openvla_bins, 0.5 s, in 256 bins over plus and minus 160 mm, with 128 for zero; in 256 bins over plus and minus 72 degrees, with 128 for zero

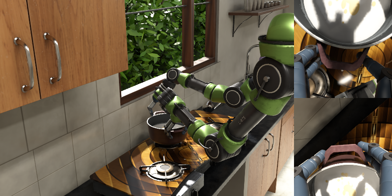R 67 85 1821, -5 84 54, 95 -13 29, 63, tips 0 -40 145, 12 36 146, -12 45 147. L 143 169 1605, -7 79 61, 95 -14 29, 54, tips 0 35 145, 12 -39 147, -12 -33 146. Base. Camera 1638, -4 -95 -32

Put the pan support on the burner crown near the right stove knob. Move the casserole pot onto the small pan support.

128 128 128 128 128 128 96 128 130 128 128 127 127 128 127 128 128 128 128 128 128 128 77 128 127 128 128 128 128 128 128 128 128 128 128
